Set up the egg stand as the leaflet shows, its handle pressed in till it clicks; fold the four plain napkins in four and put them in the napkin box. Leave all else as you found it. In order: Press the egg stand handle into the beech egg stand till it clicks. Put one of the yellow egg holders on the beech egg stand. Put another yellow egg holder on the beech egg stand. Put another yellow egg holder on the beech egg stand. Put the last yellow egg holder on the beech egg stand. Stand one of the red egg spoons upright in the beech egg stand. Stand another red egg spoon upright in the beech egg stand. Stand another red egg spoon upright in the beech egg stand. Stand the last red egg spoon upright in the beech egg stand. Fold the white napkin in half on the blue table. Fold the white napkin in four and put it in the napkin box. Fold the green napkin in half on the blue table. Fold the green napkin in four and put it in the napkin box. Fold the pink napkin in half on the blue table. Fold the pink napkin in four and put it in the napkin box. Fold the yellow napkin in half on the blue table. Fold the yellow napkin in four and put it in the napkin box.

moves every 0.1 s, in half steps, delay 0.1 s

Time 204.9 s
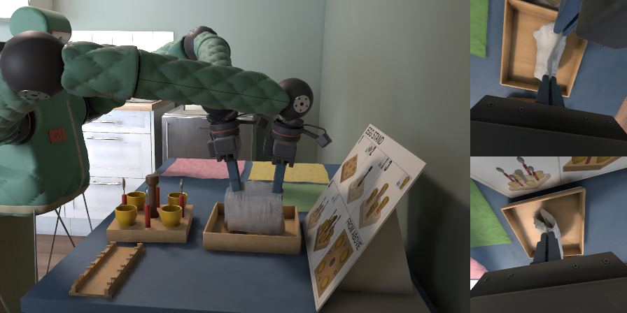C512 R528574497489599512491511401002e415502450 L506574499520598498491500400003e473489623

R502458540491500500500 L502458540
R502462540494500501500 L502462540498500501500e506492531
R502464542494500501500 L502462542498500501500e504490532
R503468544493500499500 L502468545498500501500e507494537
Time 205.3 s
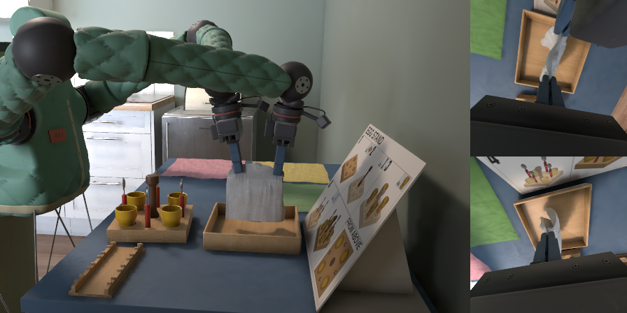C512 R529566506488599507491506401002e418496456 L506566508520598496490498400003e474483633

R505474550493500499500 L503476551e510500540
R505486554 L504486553e512504539
R503494555498500501500 L505492554e512506539
R503496555 L503498555e511508542
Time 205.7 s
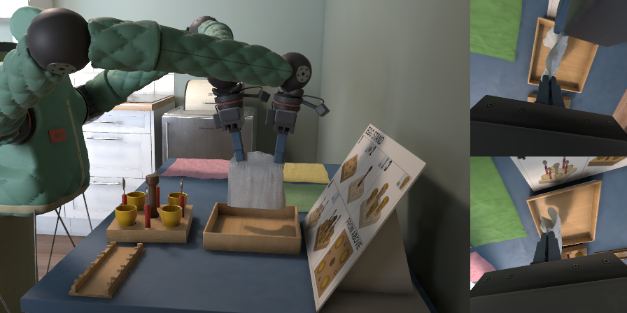C512 R530563516488599504491502400002e422493462 L508563519520598495490497401003e475480644

R504496557 L501498556e512510543
R504498557497500499500 L504498557e511508544
R504498557 L504496557e510506543
R504498557 L502498558e510508543
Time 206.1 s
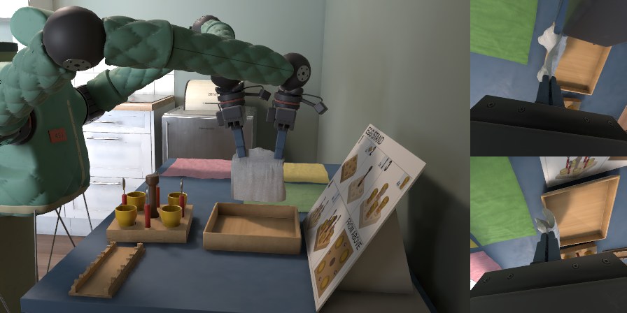C512 R531563530488599502491501400002e427491468 L509563532520598495490497400003e476479655

R504496557 L504496557e508510544
R505498559498500501500 L504498557e507510546
R505500554 L502498554e507510542
R503508546 L503506546e509514534
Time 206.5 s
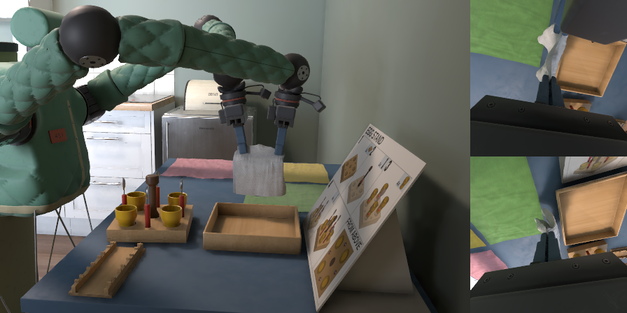C512 R533563540487599501491500400002e431490475 L510563542520598495490497401003e476478666

R500518534499500498500 L500520534e512520521
R500528521 L501530518
R499532507 L499534507
R499526498 L498526501
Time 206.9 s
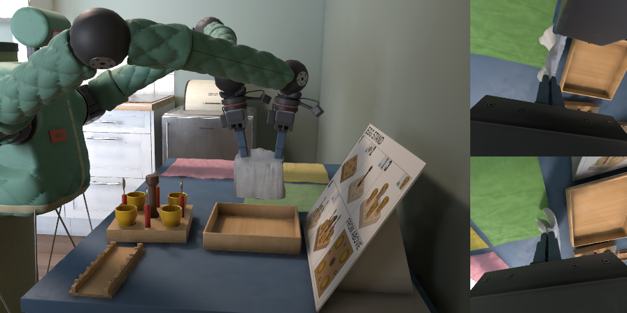C512 R533569545488599501491500400002e434492477 L510570547520598496490497400003e477480669

R499514498 L497514499
R496504502
hold
L497496504
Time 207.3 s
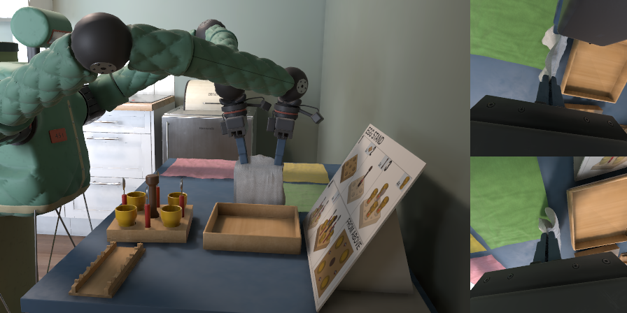C512 R533572545488599501491500400002e434493476 L510572547520598496490497400003e478481669

hold
L499498503497500499500
hold
hold
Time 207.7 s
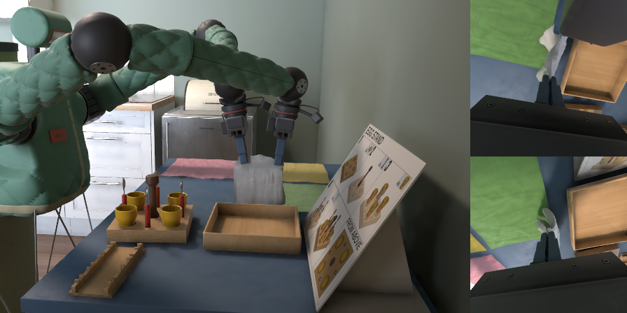C512 R533572545488599501491500400002e434493476 L510572547520598495490496401003e478481670

R499496503
hold
hold
hold
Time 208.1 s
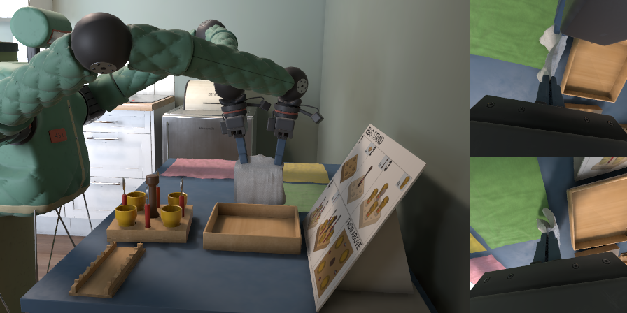C512 R533572545488599501491500400002e434493476 L510572547520598495490496401003e478481670

hold
hold
hold
hold
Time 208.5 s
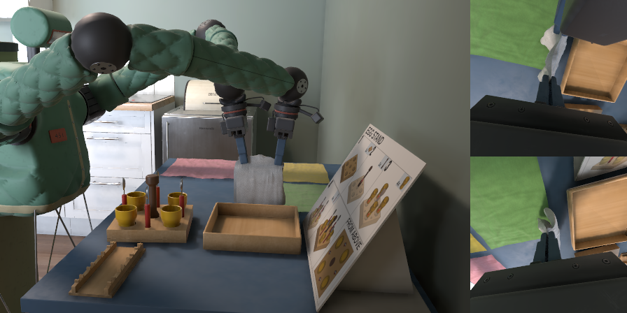C512 R533572545488599501491500400002e434493476 L510572547520598495490496401003e478481670

hold
hold
hold
hold
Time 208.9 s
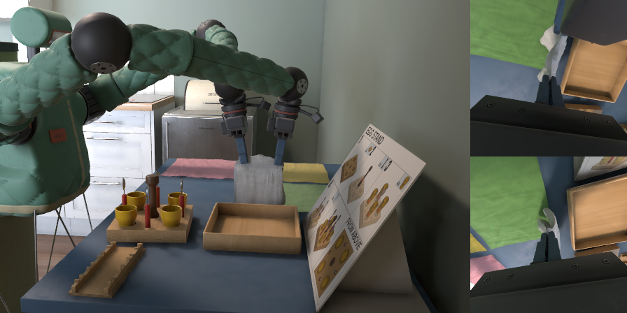C512 R533572545488599501491500400002e434493476 L510572547520598495490496401003e478481670

hold
R499498498 L498496496
R498498492 L498498492
R496498484501500502500 L496500484499500503500
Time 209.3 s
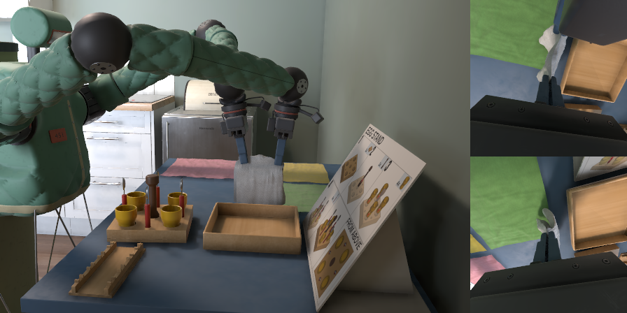C512 R533572544488599501491500400002e434494476 L510572546520598495490496401003e478482669

R496500477503500501500 L495500475
R497502470503500501500 L496500468499500503500e510520460
R497502465503500501500 L495500466497500504500e509518458
R496500463503500501500 L496500463497500504500
